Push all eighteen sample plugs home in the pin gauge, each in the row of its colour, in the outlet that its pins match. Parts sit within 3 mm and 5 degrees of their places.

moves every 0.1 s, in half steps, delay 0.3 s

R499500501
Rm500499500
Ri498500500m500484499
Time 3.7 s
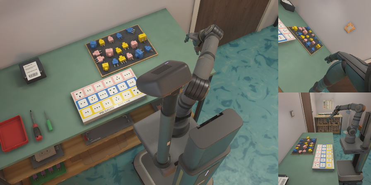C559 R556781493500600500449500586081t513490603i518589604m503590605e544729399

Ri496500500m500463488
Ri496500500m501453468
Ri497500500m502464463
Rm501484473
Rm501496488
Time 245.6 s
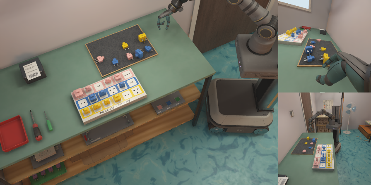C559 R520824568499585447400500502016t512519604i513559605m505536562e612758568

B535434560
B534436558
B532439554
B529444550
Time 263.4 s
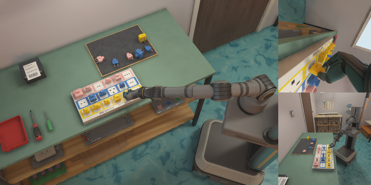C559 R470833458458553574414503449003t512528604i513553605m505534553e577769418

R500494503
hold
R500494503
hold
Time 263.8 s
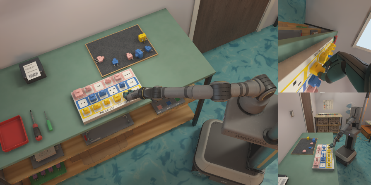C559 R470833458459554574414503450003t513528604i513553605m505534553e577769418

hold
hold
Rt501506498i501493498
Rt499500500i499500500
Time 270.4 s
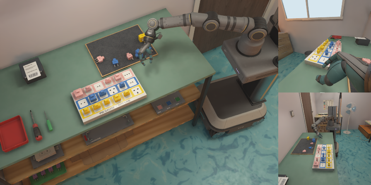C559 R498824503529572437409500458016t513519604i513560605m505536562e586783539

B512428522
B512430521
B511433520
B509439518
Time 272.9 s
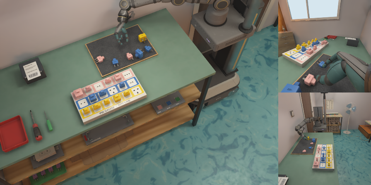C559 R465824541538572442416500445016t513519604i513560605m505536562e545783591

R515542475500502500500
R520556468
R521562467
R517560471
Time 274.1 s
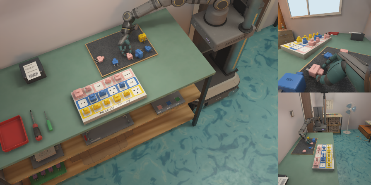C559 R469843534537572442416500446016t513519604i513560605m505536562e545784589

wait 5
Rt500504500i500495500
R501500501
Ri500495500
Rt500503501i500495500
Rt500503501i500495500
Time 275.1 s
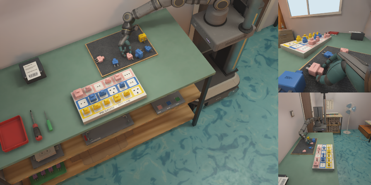C559 R469844534537572442416500446015t513520604i513559605m505536562e545785589

Rt499504500i500494500
Rt500502500i500498500
R500498500t501513496i502487495m500500499
R500488500t503525490i505476489m500500497
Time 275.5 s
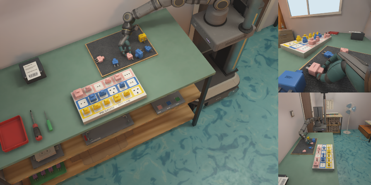C559 R469844535537572442416500446008t513524605i513552606m505536562e545785589

R499472501t504533484i506470483
R499446501500502500500m500500497
R503428503503504497500t504532484i507469482m500500497
R510420508512510495500
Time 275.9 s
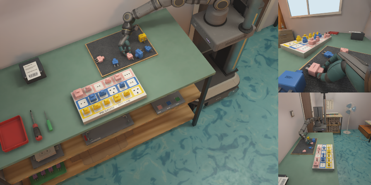C559 R469843535537572442416500446005t513525605i513550605m505536561e545784589

R522426515523518493500m500500497
R537442526540530488500
R552458537556542484500
R560470543566550481500m500500498
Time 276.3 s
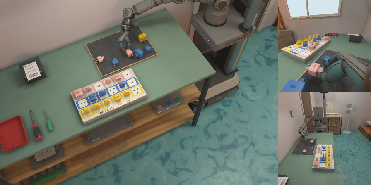C559 R469833535536573443414503449004t513527604i513550605m505537557e548772589

R563474546572554481500
R561476547572554481500
R559476547572554481500m500501498
R560476548573556480500
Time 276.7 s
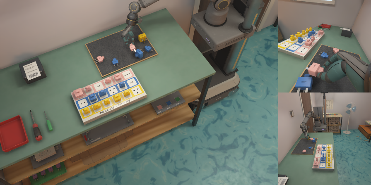C559 R477827541532585458406522473004t513527604i513550605m506537555e560752580

R563476548578558478500
R565474551582562477500
R567474553587564477500
R569474556589566476500
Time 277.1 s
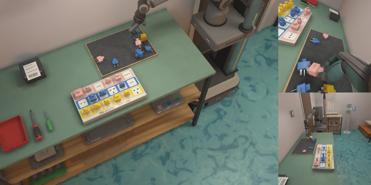C559 R487823549534593483408536513005t513527604i513550605m506538553e571747568

R569472556589566476500
R568470554586564476500
R564470550582560477500
R552476539566548481500
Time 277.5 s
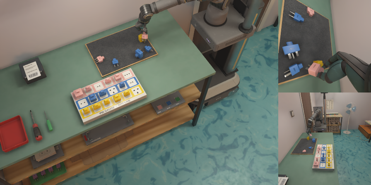C559 R497820558543590508422533553005t513527604i513550605m506538553e573751559

R538482527549534485500
R520490517529520490500
R511496509
hold
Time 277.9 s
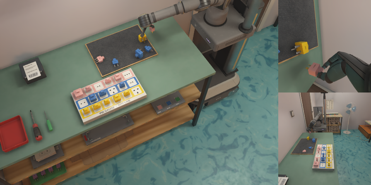C559 R508815566559576528448509585005t513527604i513550605m506538553e570762552

R501500501
hold
hold
Rm499496501
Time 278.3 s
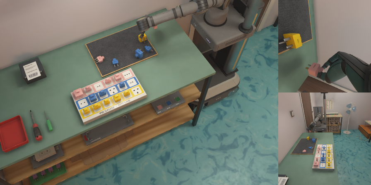C559 R511814569565569531456500590005t513527604i513550605m506538553e568766551

hold
hold
hold
hold
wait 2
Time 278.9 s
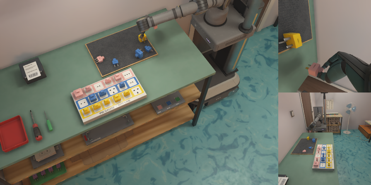C559 R511814568565569531456500590003t513527604i513550605m505534554e568766551

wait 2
B499501499
B497505494
B493511487
B490518479
B486524472
B483531464
B479536458
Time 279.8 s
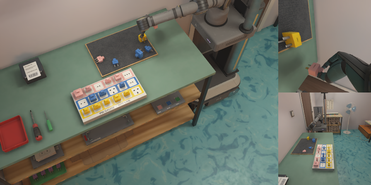C559 R512814569566569530458500591003t513527604i513550605m505534554e569766551

B477542451
B474547446
B472552440
B470556435
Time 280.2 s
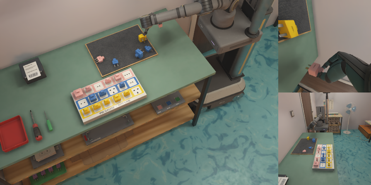C559 R520814572568569524466500594003t513527604i513550605m505534554e576766549

B468560431
B466564427
B465566424
B465568422
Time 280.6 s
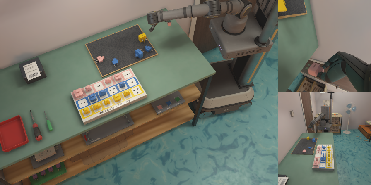C559 R538814576571569511484500599003t513527604i513550605m505534554e589766541

B464570420
B463571419
B463571419
B464570420
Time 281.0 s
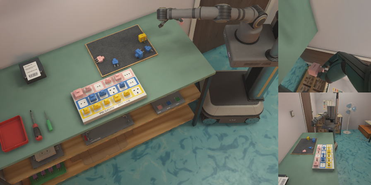C559 R555814576572569498503500600003t513527604i513550605m505534554e598766534

B464569421
B465568423
B466565425
B468562428
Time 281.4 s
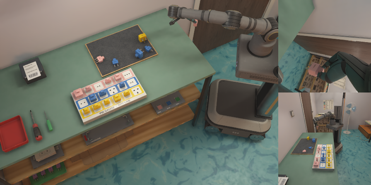C559 R576813572570569482525500597003t513527604i513550605m505534554e608766521

B469558432
B471554437
B473550443
B475545449
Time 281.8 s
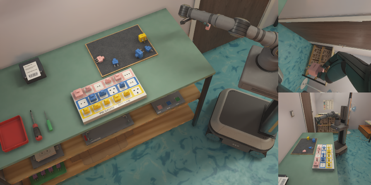C559 R596813563564569466547500589003t513527604i513550605m505534554e616766505

B478540454
B481533460
B484527468
B487521475
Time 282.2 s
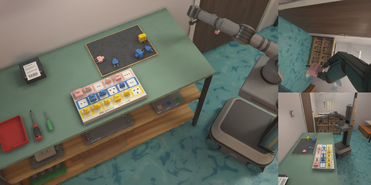C559 R606814555558569458558500581003t513527604i513550605m505534554e618766497

B491515482
B495509490
B499504496
B501504499
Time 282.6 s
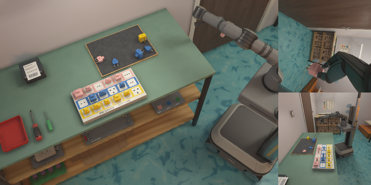C559 R613813549554569452566500575003t513527604i513550605m505534554e620766490

B502508498
B503514497
B504519496
B506524495
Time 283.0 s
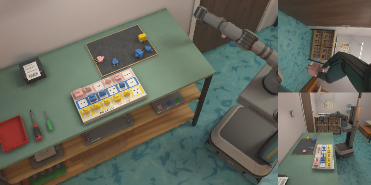C559 R614814548553569451567500574003t513527604i513550605m505534554e619766488

B507529493
B508535492
B509539491
B510544490
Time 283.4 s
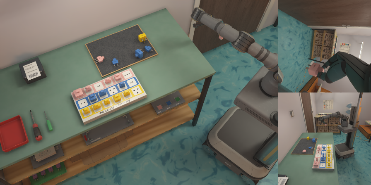C559 R609814545553569451568500573003t513527604i513550605m505534554e614766485

B511548488
B512552487
B513555487
B514559486
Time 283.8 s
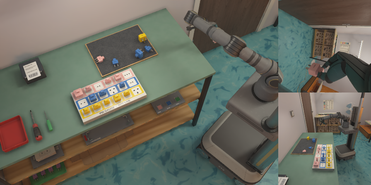C559 R597814537551569449570500571003t513527604i513550605m505534554e598766476

B514563485
B515566484
B516569484
B517572483
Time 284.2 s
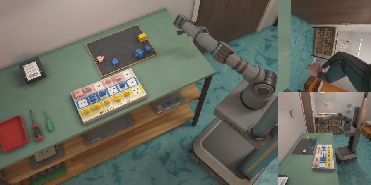C559 R581814527549569447573500569003t513527604i513550605m505534554e579766466

B518574483
B518575482
B518577482
B518578481
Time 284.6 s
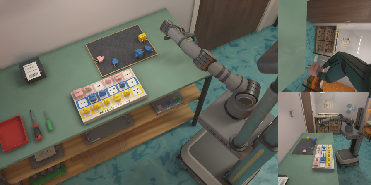C559 R564814517547569445575500566003t513527604i513550605m505534554e562766457

B519579481
B519580481
B519580481
B519580481
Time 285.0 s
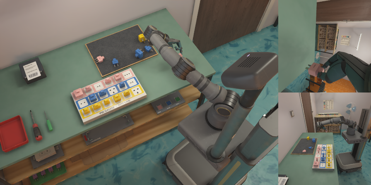C559 R541814506544569443579500562003t513527604i513550605m505534554e536766446

B519579481
B519579482
B518578482
B518576482
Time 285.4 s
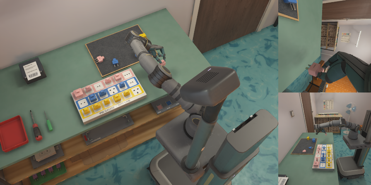C559 R517814495541569441582500558003t513527604i513550605m505534554e509766436

B517574482
B517572483
B517569484
B516566484
